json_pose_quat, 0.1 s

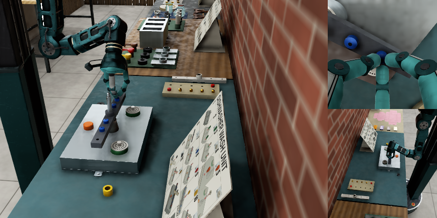R 268 -122 944, 0 0 -100, 21 98 0, 8, tips 0 -12 153, 11 7 153, -10 6 153. Base. Camera 335 -1260 1504, 9 87 -49, 99 -10 0
{"arm": {"position": [0.268, -0.122, 0.944], "rotation": [0.000, 0.105, 0.994, 0.000], "gripper": 0.008, "thumb": [0.000, -0.012, 0.153], "index": [0.011, 0.007, 0.153], "middle": [-0.010, 0.006, 0.153]}, "base": [0.000, 0.000, 0.000]}

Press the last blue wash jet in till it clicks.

{"arm": {"gripper": 0.000, "thumb": [0.000, -0.007, 0.153], "index": [0.006, 0.004, 0.153], "middle": [-0.005, 0.003, 0.153]}}
